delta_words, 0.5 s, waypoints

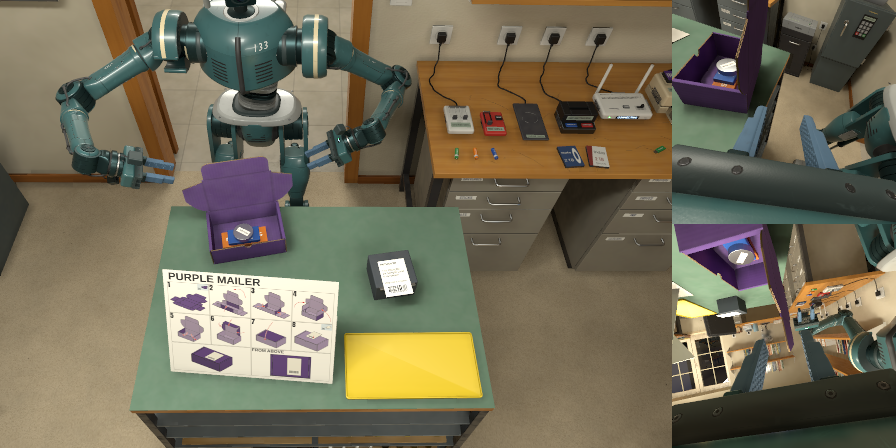R -428 1135 988, 89 43 17, -20 2 98, 40. L -49 1228 1132, -89 44 -15, -17 1 99, 40. Base. Camera 2269, 2 81 59, 100 -2 0

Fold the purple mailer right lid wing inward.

R right 13 down 4 away 2 tipaway 1 L left 30 away 1 ccw 2 tipleft 2 B500500500
